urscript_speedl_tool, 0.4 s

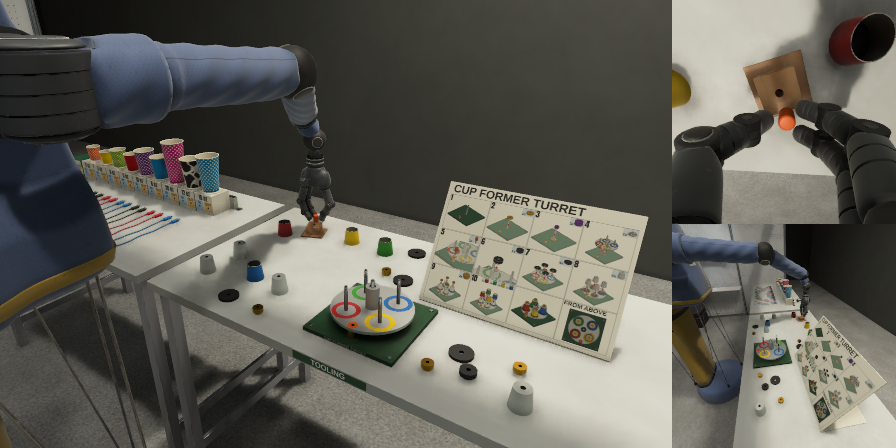R -77 649 1551, 0 100 0, -83 0 56, 21, tips 0 -23 176, 15 21 178, -15 21 178. Base. Camera 710, -1 40 91, 100 2 0

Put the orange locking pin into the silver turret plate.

speedl(in_tool([0.000, -0.002, 0.001, 0.00, 0.00, 0.00]), a=5)
rq_move(235)
set_thumb([0.000, 0.014, -0.001])
set_index([0.000, -0.013, 0.000])
set_middle([0.000, -0.014, 0.000])
set_base([0.000, 0.000, 0.000])
